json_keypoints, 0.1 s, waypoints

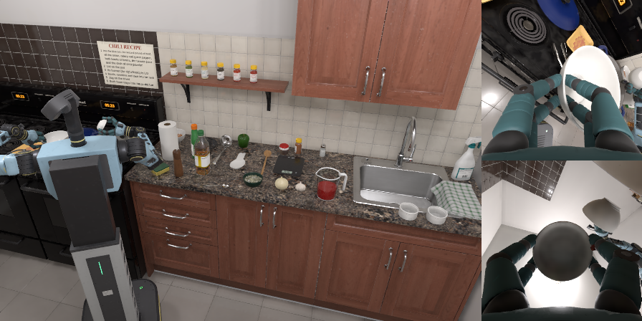R 616 -34 241, 22 94 27, -82 32 -47, 69, tips 19 -41 130, 19 45 131, -19 44 131, -19 -41 131. L 533 292 214, 63 -39 -67, 7 -83 55, 0, tips 18 8 130, 19 -5 130, -19 -8 129, -19 6 130. Base. Camera -1511 -342 1161, 83 -22 -51, -25 -97 0
{"right": {"points": [589.8, -146.4, 208.9, 652.4, -48.1, 261.8, 579.5, -19.3, 219.5], "thumb": [19.2, -40.7, 130.3], "index": [18.6, 44.7, 131.1], "middle": [-18.6, 44.1, 130.8], "ring": [-18.6, -41.2, 131.2]}, "left": {"points": [457.7, 338.8, 294.9, 533.9, 283.4, 219.8, 532.5, 300.0, 208.8], "thumb": [17.9, 8.0, 130.1], "index": [18.6, -4.7, 129.5], "middle": [-18.6, -7.8, 129.4], "ring": [-18.6, 6.0, 130.2]}, "base": [0.0, 0.0, 0.000]}

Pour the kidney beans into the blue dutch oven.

{"right": {"points": [596.1, -144.7, 226.5, 646.5, -35.2, 262.3, 584.6, -19.5, 223.1], "thumb": [18.6, -10.1, 123.6], "index": [18.6, -3.4, 117.1], "middle": [-18.6, -3.9, 116.8], "ring": [-18.6, 4.5, 117.2]}, "left": {"points": [457.4, 339.8, 334.0, 533.8, 283.4, 259.9, 532.6, 300.0, 248.7], "thumb": [18.2, -16.6, 115.3], "index": [18.6, 29.2, 101.7], "middle": [-18.6, 25.8, 104.8], "ring": [-18.6, -29.2, 103.0]}, "base": [0.1, 0.2, 0.000]}
